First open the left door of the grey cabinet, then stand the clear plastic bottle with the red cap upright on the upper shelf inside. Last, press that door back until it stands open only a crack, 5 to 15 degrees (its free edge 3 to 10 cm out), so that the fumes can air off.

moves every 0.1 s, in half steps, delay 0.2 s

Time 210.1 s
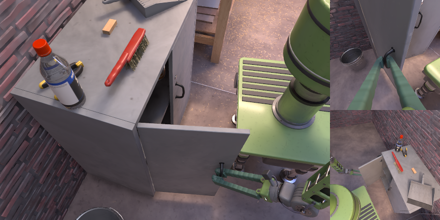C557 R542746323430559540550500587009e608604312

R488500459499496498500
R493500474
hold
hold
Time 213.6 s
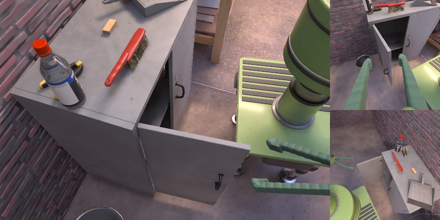C557 R560665315430560539549500587112e621519307

R424436532502498504500
R418444533501496502500
R415450532501496502500
R411454532501496502500
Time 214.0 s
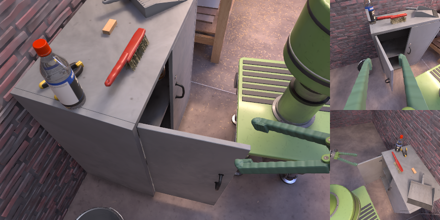C557 R544649322429559538547499588112e610506318

R407458530501496502500
R408462531502496504500
R408464531502494504500
R407466530501494502500
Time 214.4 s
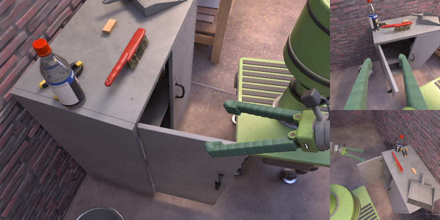C557 R524639329428559536544499590112e598499329

R406468531501494502500
R406468531499494503500
R406470531499494503500
R406472532499494503500
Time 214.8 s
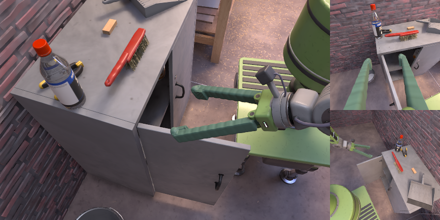C557 R502632336426559534541499591112e588495340

R405472533499494503500
R404472531501494502500
R406472532501494502500
R405472533499492503500
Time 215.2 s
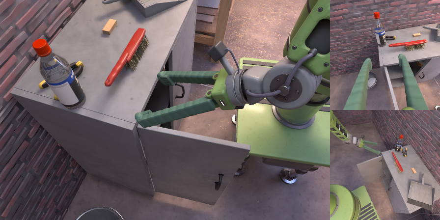C557 R481625343425558531537499593112e580494350

R405472533498492501500
R407474534498494501500
R413478531499494503500
R422482527
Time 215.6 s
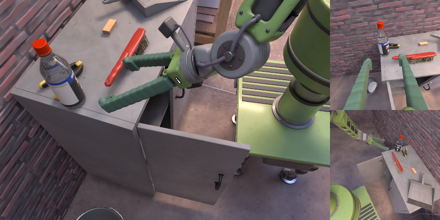C557 R459619350423558527533499595112e572495360

R437488521501496502500
R454492515
R473496509499498503500
R489500501
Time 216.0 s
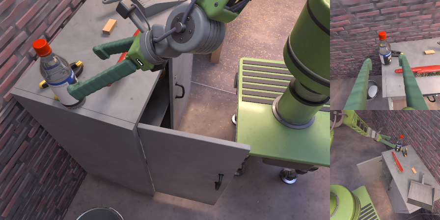C557 R443615356422558525530499595112e567498365

R497500499
hold
hold
R478518509
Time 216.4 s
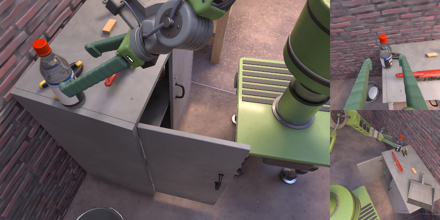C557 R440615356422557524529500596112e566499365

R453538518
R435552522
R432552521
R437548521
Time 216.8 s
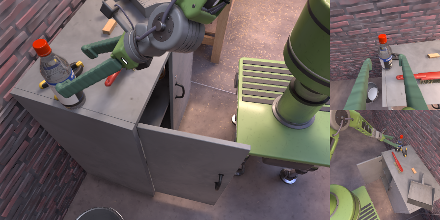C557 R433621359422558524530500596112e560507366

R442542519
R454534515
R467524510
R480512506
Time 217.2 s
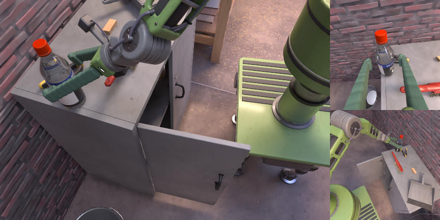C557 R420631363422558525530500595112e552521368

R490506503
hold
hold
hold
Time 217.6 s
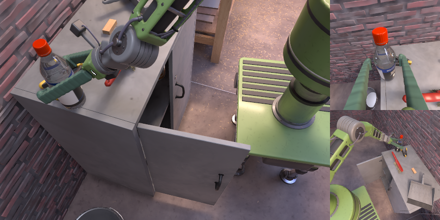C557 R416634364422557524529500596112e550524369

R501500502500500500460
R501500502500500500460
R499500503500500500460
hold
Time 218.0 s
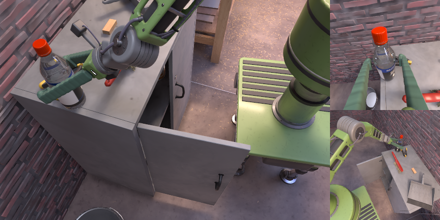C557 R416634365422557524529500596112e550524369

R500500500500500500464
hold
hold
hold
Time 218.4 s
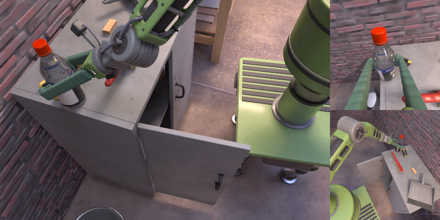C557 R416634365422557524529500596080e550524369

hold
hold
R500500500500500500490
hold
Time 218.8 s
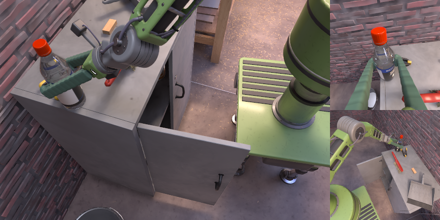C557 R416634365422557524529500596077e550524369

hold
R500480500
R502458499
R504430498
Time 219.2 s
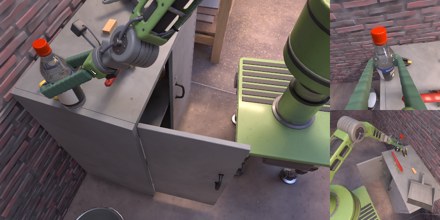C557 R416633365422557524529500596076e550523369

R510416497
R517416494
R522420491
R527432491
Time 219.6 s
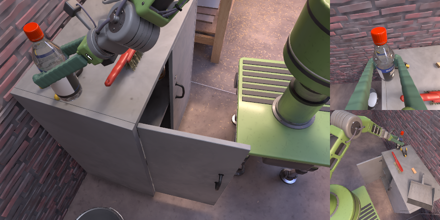C557 R418617364422557524529500596076e556512370

R527448491
R517472494
hold
hold
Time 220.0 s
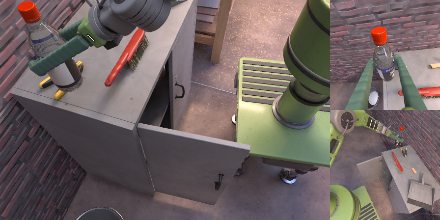C557 R423606362422557524529500596076e561503370

hold
R531492495499500498500
R564490489
R590484487501502497500
